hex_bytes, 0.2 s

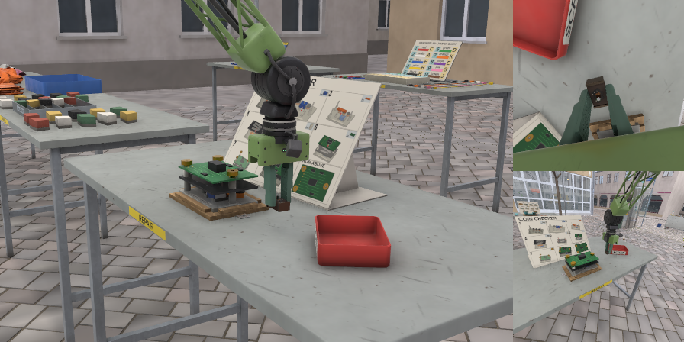R 42 343 1121, -1 100 0, -85 -1 -53, 25. Base. Camera 1245, 0 24 97, 100 0 0

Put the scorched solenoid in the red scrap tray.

9EC75E77C800800800DE7800800800
